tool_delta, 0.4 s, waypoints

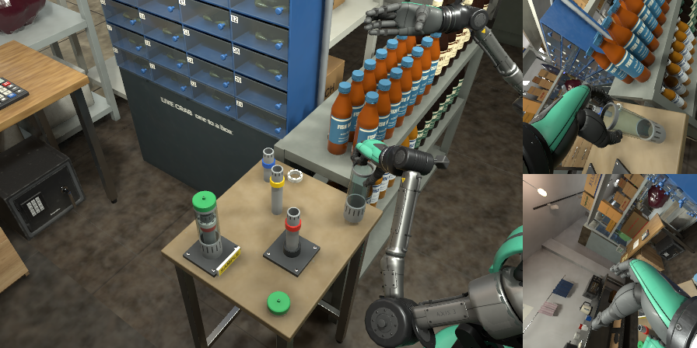R 284 462 962, -64 -12 -76, -77 6 64, 96, tips 15 -12 123, 21 106 124, 4 106 125, -13 107 122, -28 104 102. L 245 807 847, -30 94 19, 16 24 -96, 52, tips 15 -13 124, 24 -79 125, 6 -80 125, -10 -43 56, -22 -42 51. Camera 996, -1 69 72, 100 2 0

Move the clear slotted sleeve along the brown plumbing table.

Rt500500500 L503501512499500500485t500491499i500505499m500504499r500501500l501500500
